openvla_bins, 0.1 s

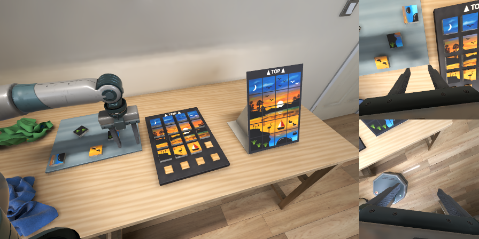R 539 171 306, 0 72 70, 96 20 -21, 128. L -208 93 678, 0 72 69, 97 -18 19, 61. Base. Head 17 44. Camera 611, 0 -72 -70

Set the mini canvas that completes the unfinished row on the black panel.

128 128 128 128 128 128 255 110 130 129 128 129 128 121 128 128 128 128 128
